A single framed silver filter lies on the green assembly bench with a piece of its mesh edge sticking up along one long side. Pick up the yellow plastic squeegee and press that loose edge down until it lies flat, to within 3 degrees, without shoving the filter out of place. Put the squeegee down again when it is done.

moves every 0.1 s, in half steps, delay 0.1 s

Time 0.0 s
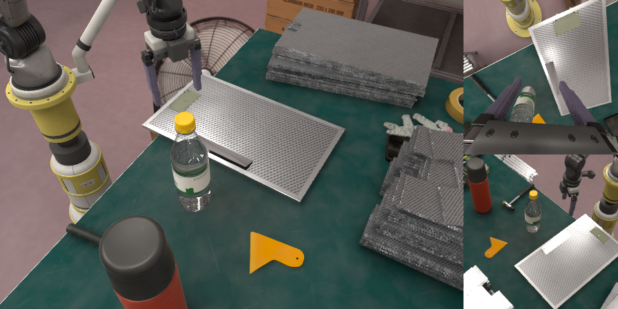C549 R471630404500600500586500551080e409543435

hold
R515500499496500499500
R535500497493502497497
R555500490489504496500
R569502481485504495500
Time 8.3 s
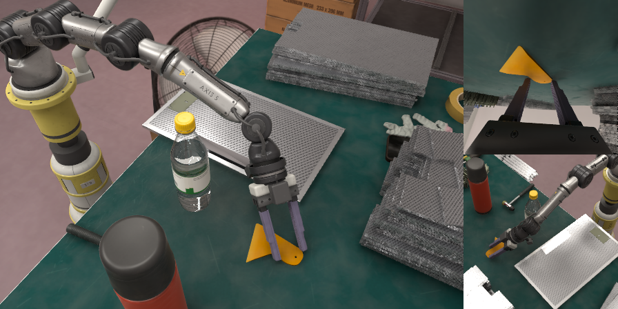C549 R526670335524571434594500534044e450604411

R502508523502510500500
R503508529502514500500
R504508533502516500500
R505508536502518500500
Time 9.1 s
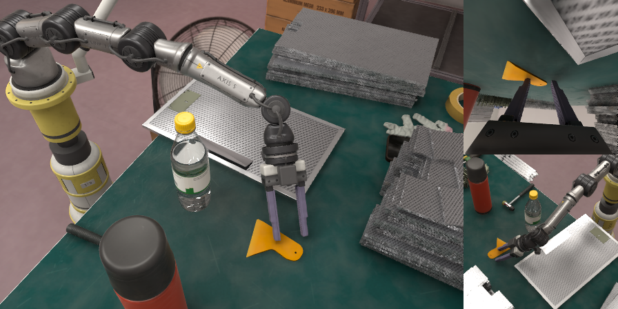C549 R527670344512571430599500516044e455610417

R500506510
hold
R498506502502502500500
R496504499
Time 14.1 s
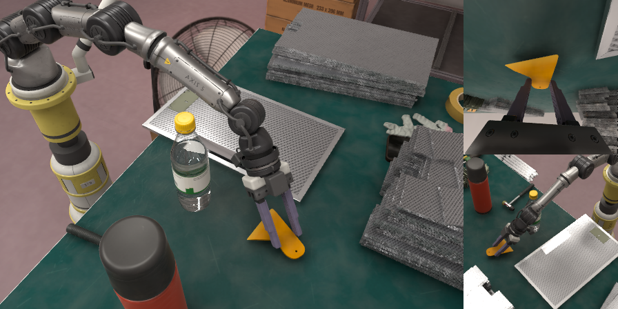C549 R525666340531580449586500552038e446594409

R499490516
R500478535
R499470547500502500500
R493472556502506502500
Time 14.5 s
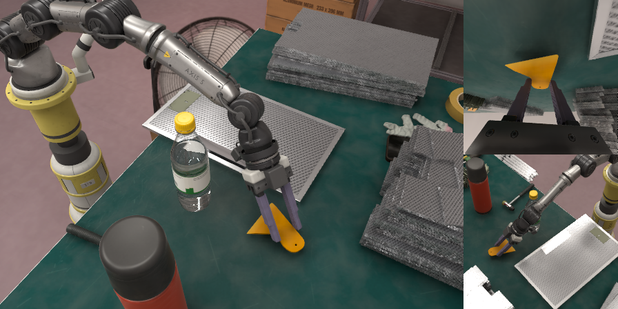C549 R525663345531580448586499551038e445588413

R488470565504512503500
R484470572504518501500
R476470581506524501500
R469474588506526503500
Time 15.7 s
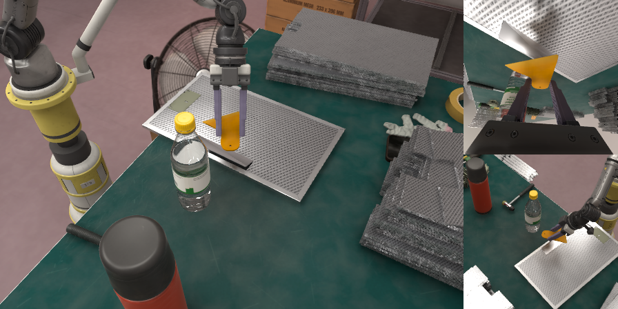C549 R489650397493584446599500486038e431560443

R385522496497538504500
R393526475496536501500
R406528460496532501500
R418530452495528503500
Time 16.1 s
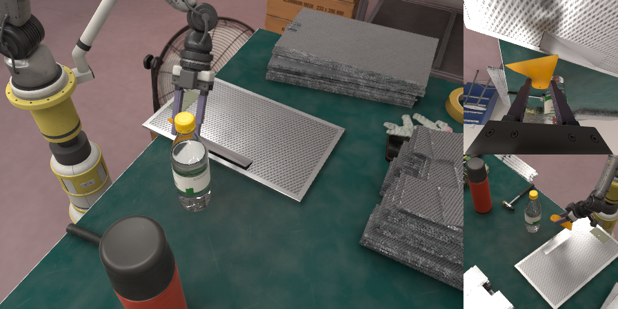C549 R465655393478582448592500460038e425558441

R430534450495524503500
R443534448496520501500
R452534450496514501500
R464532456
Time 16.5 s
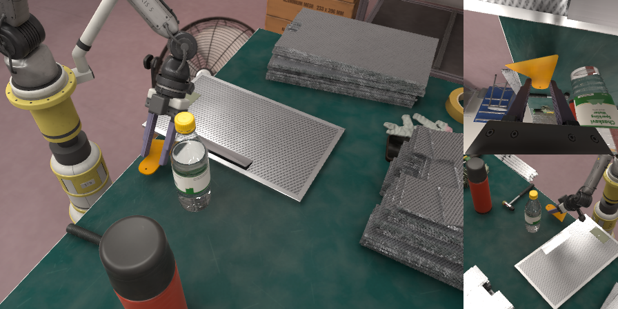C549 R453662383469581450585500447038e424561433

R473530462500502500500
R480526468
R489522482
R497516495
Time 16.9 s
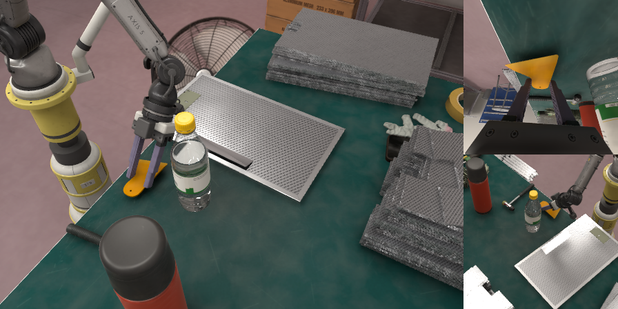C549 R447669375468580450584500446038e424564428

R502510500498500500500
R502506500498500500526
hold
hold
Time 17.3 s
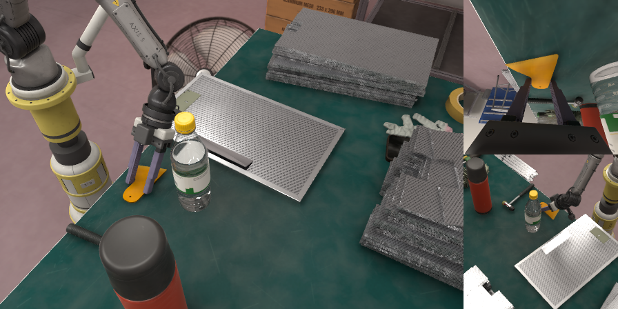C549 R447670375468580449584499446054e425565428

hold
hold
R500496500
R500492500504500499500
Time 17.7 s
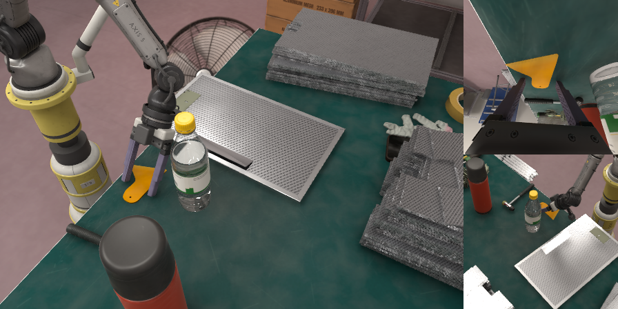C549 R447670375468580449584499446064e425565428

R498490498518500489500
R497492495534500480500
R495496495546500472500e455460457
R497502495553500467500
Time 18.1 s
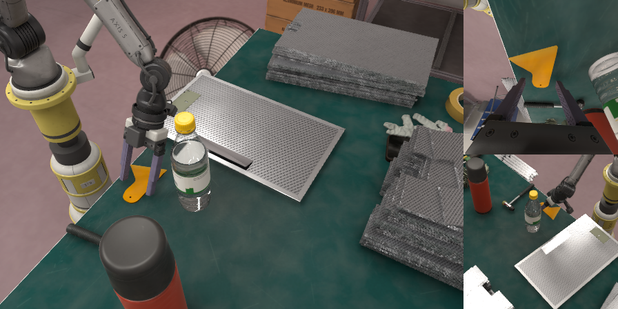C549 R446669375480593469584500445064e417558423

R500504500555498466500
R506502509555498466500
R513498517555498466500
R512498514558498462500
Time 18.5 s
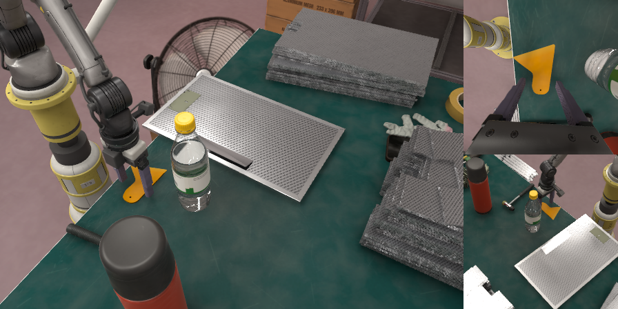C549 R447669376505599511584501446064e409557411

R505496505565500457500
R500494498563500457500
R499496494552498463500
R499500496533498476500
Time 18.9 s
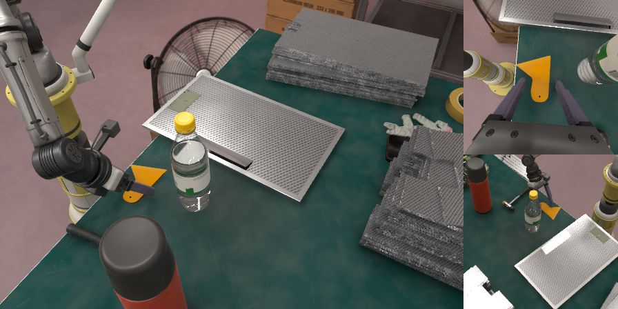C549 R447668376532579552585500447064e403569392

R498502498514500490500
R500500500
hold
hold
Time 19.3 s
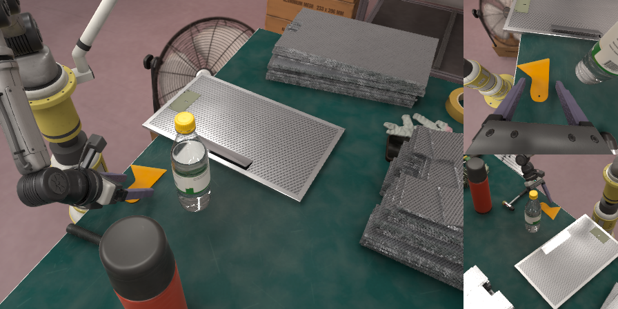C549 R447668375536574557585499447064e402572389

R496506499
R494512497500500500496
R496514497
R500512500
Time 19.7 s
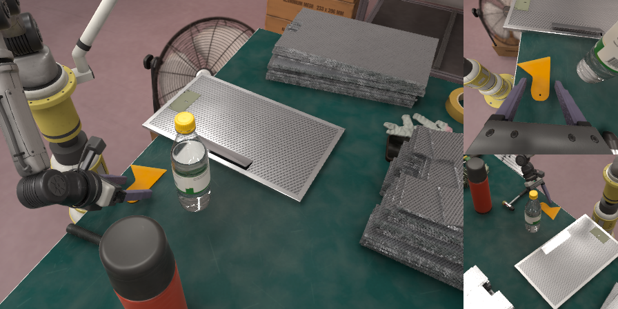C549 R447670375536574557585499447060e402574388

R500508500
hold
hold
R500502500500500500481
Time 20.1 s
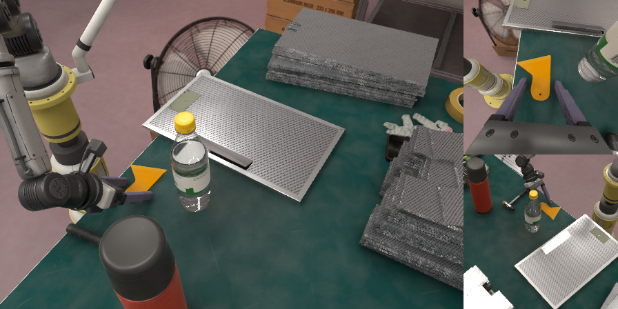C549 R447671375536574557585500447060e402574388

hold
hold
hold
R502502500500500500488
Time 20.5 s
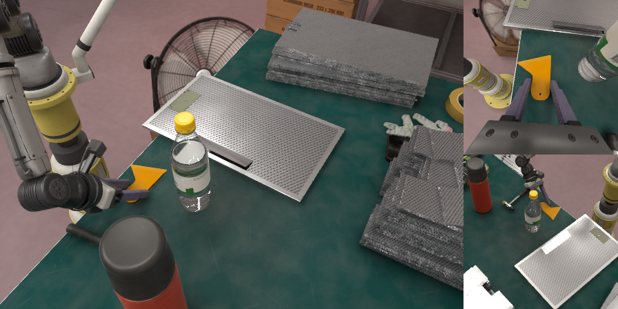C549 R446671375536574557585500447042e402574388

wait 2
R502504500
R502502500
R502498500
R502490500
R500480500
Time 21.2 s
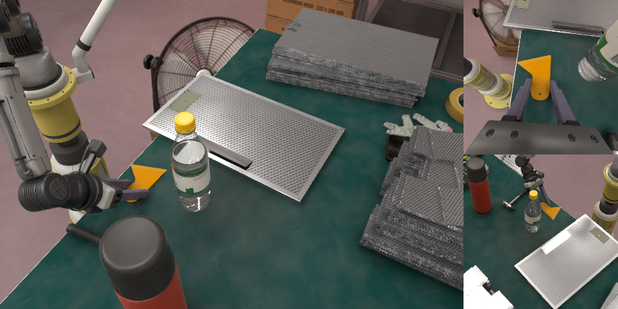C549 R447670375536574557585500447039e402574388

R500474500
R500482500
hold
hold
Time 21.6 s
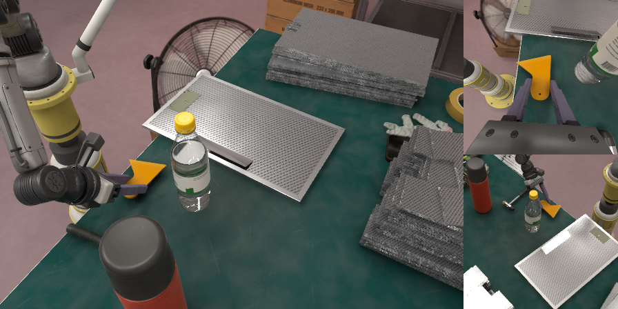C549 R447666375536574557585500447039e402572389

R499484506496500501500
R499468516489502504500
R503458525478504510500
R510454531467506514500
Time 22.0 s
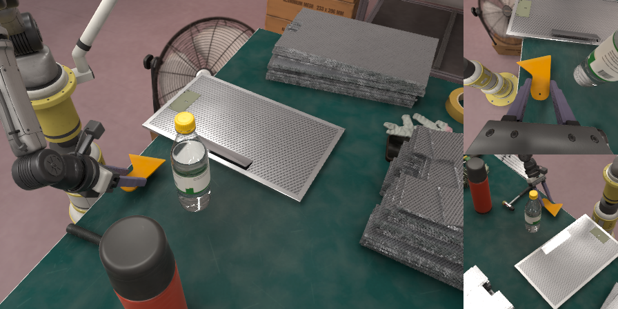C549 R447659379533582546584497445039e401563397

R520452536458508518500
R527452542453508522500
R534454545448510525500
R540456544446512524500
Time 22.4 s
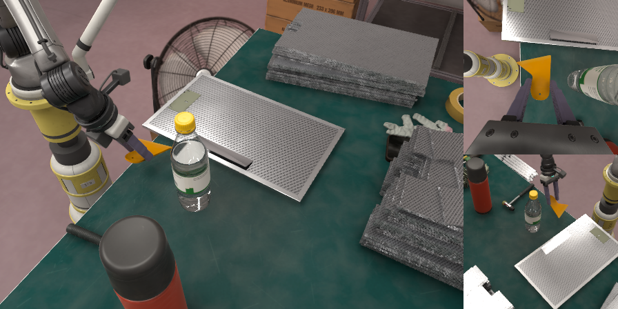C549 R453650387521597515581491442039e401547422

R545462541449510521500
R548470538452510519500
R552474536452510519500
R561480534450512519500
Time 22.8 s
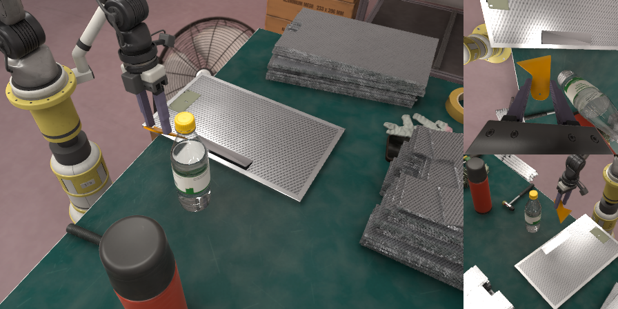C549 R463643396505597476579481442039e405543439

R567486531445512520500
R571494524445512520500
R574502518448510519500
R568514509452508515500
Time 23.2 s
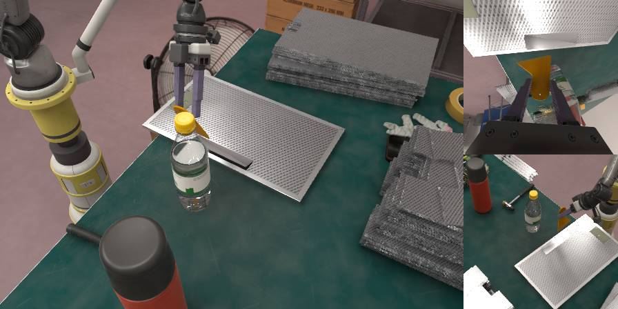C549 R479641402488579440578471445039e425553448

R559522499461508513500
R548524495474506509500
R536524493484502507500
R520516494491500502500
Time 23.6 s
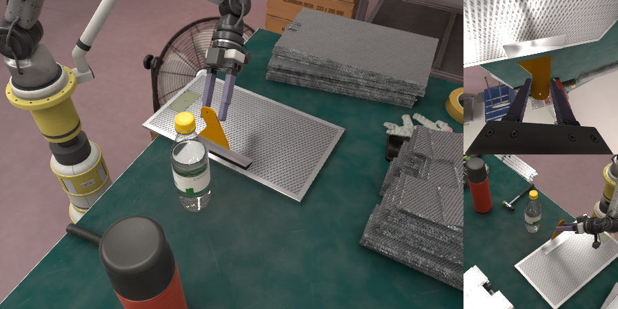C549 R490646402479563425579465449039e442568452

hold
hold
R500500500
hold
R500504500
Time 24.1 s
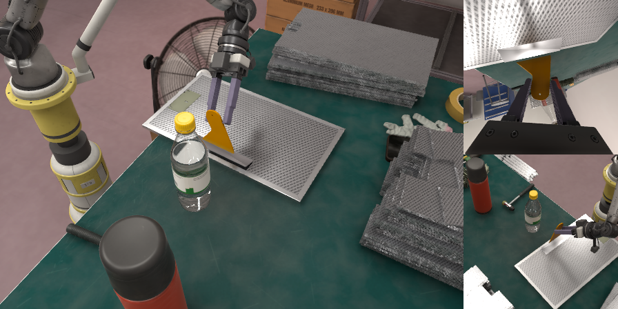C549 R491647401479562424579464450039e442569452

R500508500
R498512500
R498512500
R500512500
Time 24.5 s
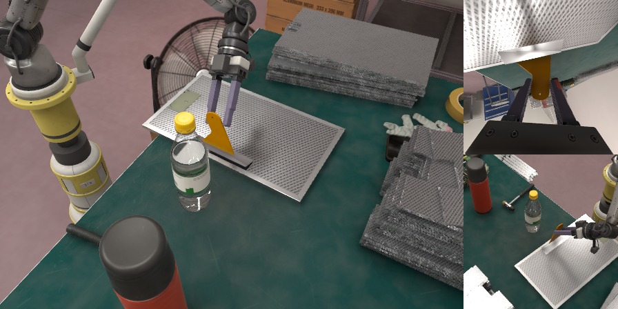C549 R490649401479562424579464449039e443570452

R500512500
R500510500
R500508500
R500508500
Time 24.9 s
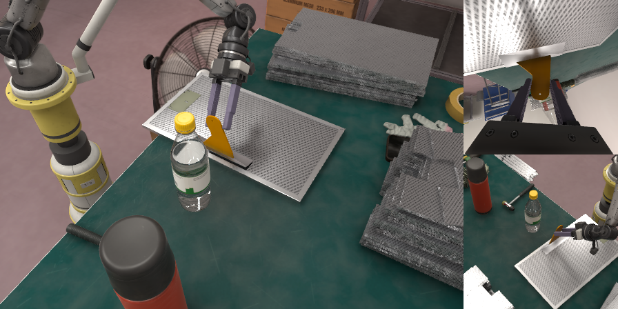C549 R490652401479562424579464449039e444571452

R500510500
R500510498
R500508498
R500510500500500500500
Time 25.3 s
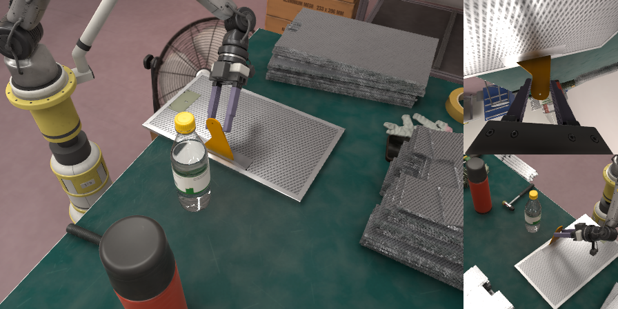C549 R491653401479562424579465449039e444572451

R500512500
R500514500
R500514500
R500516500
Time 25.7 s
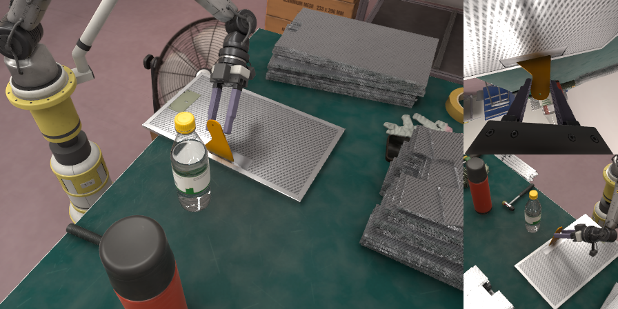C549 R491654401479561424579465450039e445573452

R498520500
R498500500
hold
R498500500502500500500
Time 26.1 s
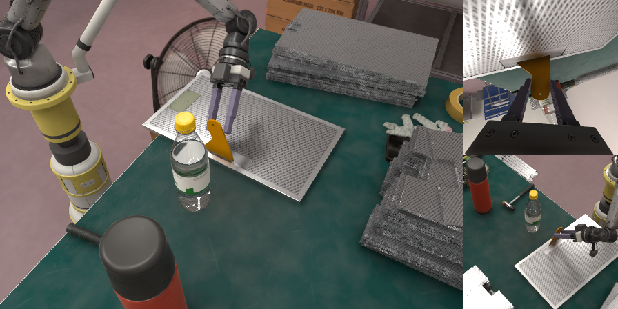C549 R491654401479562424579464450039e445573451

R500500500
hold
hold
R498494500
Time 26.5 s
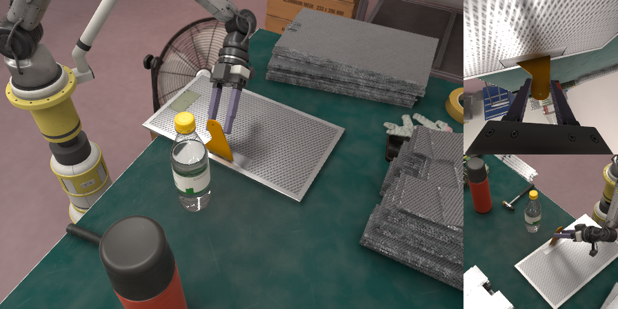C549 R491654401479561424579465450039e445573452

R498486500
R500478500
R500476500
R500482500
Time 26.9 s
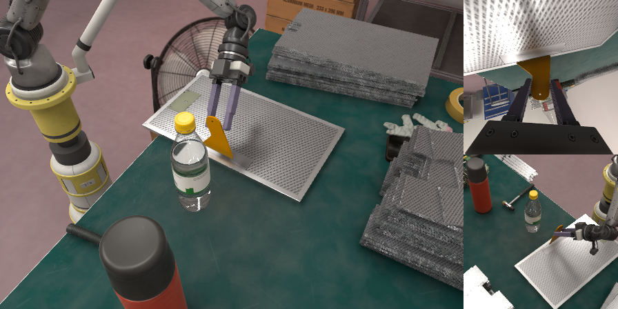C549 R490650401479562424579465449039e443571451

hold
hold
hold
R489490502505500497500
R475478503511498494500
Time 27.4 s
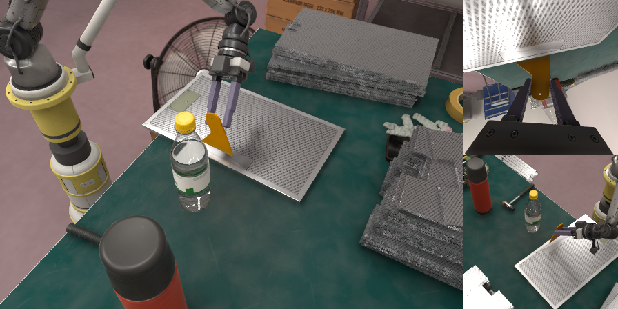C549 R490649401479562424579465449039e442569451

R463474503525496488500
R453476499536494484500
R442482493546492480500
R435492488553490478500
